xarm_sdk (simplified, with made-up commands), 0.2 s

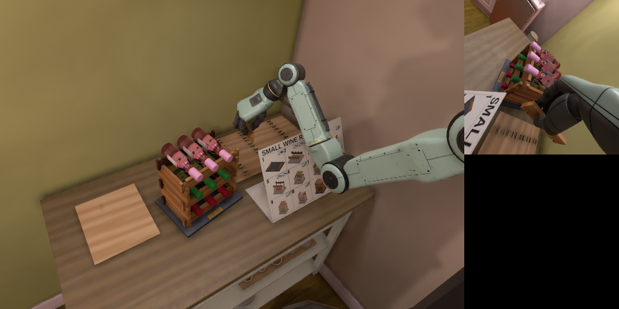R 627 239 296, 29 -8 -95, -3 100 -9, 6, tips 20 44 148, 31 69 150, 9 69 150, -13 51 68. Base. Camera -182 585 1012, 68 -24 -70, -28 -96 6
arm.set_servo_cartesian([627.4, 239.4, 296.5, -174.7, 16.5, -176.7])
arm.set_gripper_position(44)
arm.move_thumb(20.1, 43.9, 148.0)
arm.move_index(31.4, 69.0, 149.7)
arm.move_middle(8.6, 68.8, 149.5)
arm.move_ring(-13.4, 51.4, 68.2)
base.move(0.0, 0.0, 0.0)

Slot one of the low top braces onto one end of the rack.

arm.set_servo_cartesian([609.7, 270.3, 314.6, -175.6, 17.2, -168.2])
arm.set_gripper_position(0)
arm.move_thumb(23.0, 66.7, 139.1)
arm.move_index(28.8, 56.6, 144.7)
arm.move_middle(7.4, 56.7, 143.4)
arm.move_ring(-13.4, 51.2, 68.7)
base.move(0.1, 0.0, 0.0)
